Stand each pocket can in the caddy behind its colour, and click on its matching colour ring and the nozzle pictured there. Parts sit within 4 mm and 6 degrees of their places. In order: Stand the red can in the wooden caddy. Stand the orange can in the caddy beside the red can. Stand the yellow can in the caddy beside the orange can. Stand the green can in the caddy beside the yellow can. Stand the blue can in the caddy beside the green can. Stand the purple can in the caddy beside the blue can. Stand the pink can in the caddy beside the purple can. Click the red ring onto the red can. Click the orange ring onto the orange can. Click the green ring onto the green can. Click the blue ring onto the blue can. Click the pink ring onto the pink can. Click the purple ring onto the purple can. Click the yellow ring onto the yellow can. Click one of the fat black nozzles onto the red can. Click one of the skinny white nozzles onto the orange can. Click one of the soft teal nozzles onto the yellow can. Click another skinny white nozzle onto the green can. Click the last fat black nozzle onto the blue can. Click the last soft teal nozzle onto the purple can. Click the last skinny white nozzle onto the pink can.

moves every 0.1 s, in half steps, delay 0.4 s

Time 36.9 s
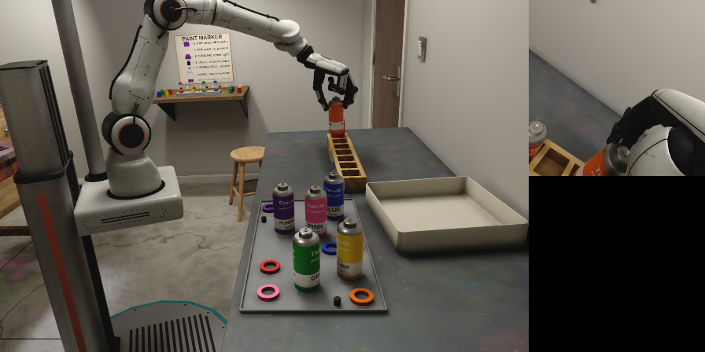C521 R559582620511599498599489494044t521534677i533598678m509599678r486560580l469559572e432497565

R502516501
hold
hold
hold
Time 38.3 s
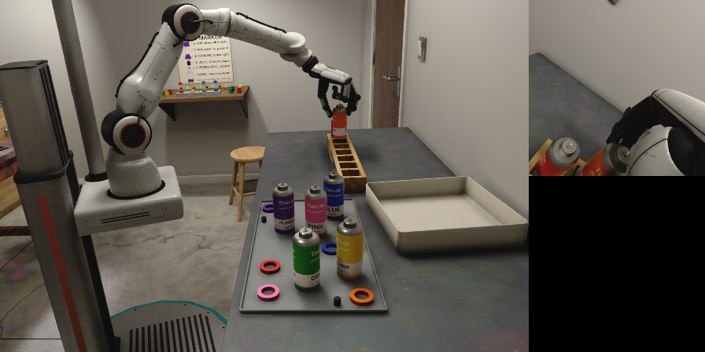C521 R565592636512599499599488494044t521534677i533598678m509599678r486560580l469559572e441506575

R497538496
R499542497
R499534497
R499520497
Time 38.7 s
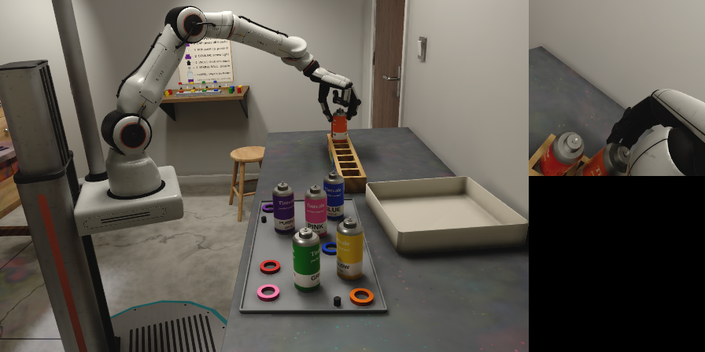C521 R565597636511599497599489494044t521534677i533598678m509599678r486560580l469559572e443507577

R499506497
hold
hold
R498498499t501515497i499495499m500492498
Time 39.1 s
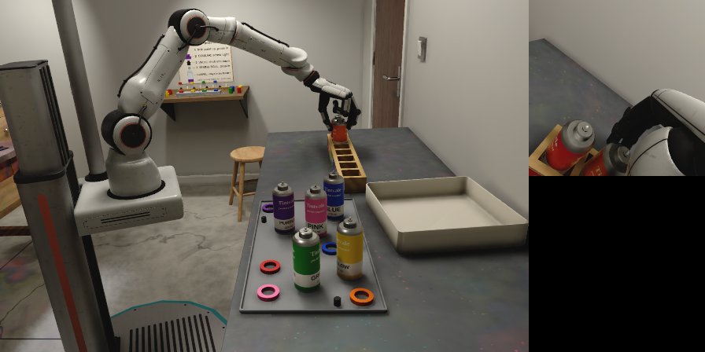C521 R565606636511599497599489494044t521534677i533598678m509599678r486560580l469559572e445509578

R498500499t500505499i500498500m500497499
Rt500499500i500501500m500501500
R497496496t500499500i500501500m500501500
R498484495t500498500i500502500m500502500
R498464490t500498500i500502500m500502500
R496438476t500494500i500505500m500505500r500499502l500499502
R492424456t500492500i500509500m500508500r500496504l500500504
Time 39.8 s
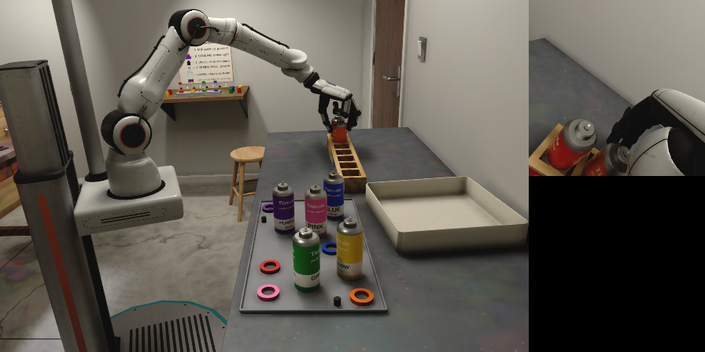C521 R565606636511599498599489494047t521532677i533600678m509600678r486560580l469559572e445510578

R490428433i500507500r500498508l501497507
R487438416t500497500r500499506l501499504
R488450405r500500504l501498506
R485458397r500500503l501498505
